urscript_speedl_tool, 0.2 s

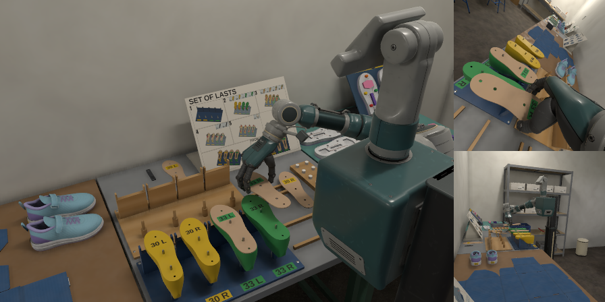R 74 725 965, 3 100 -4, -88 0 -48, 67, tips 16 6 125, 24 87 125, 6 89 126, -11 43 56, -22 41 51. Base. Camera 880, -1 53 85, 100 3 0

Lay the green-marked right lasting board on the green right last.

speedl(in_tool([0.172, 0.103, 0.028, 0.00, -0.03, 0.01]), a=5)
rq_move(117)
set_thumb([0.000, 0.000, 0.000])
set_index([0.000, 0.000, 0.000])
set_middle([0.000, 0.000, 0.000])
set_ring([0.000, 0.000, 0.000])
set_little([0.000, 0.000, 0.000])
set_base([0.000, 0.000, 0.00])
